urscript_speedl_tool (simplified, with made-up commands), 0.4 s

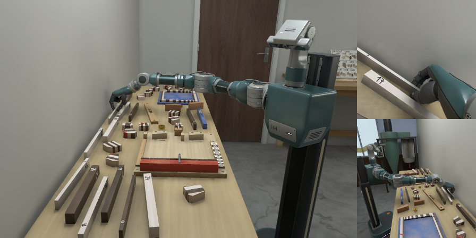R -326 466 1555, -25 97 0, -97 -25 -1, 6, tips 15 36 124, 24 57 125, 7 56 126, -10 41 66, -21 39 60. Base. Camera 1316, 1 32 95, 100 -3 0

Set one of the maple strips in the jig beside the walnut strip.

speedl(in_tool([-0.002, 0.004, -0.006, 0.00, 0.00, 0.00]), a=5)
rq_move(255)
set_thumb([0.002, 0.013, -0.004])
set_index([0.001, -0.003, -0.002])
set_middle([-0.002, -0.006, -0.004])
set_ring([0.000, 0.000, 0.000])
set_little([-0.001, 0.000, -0.003])
set_base([0.000, 0.000, 0.000])
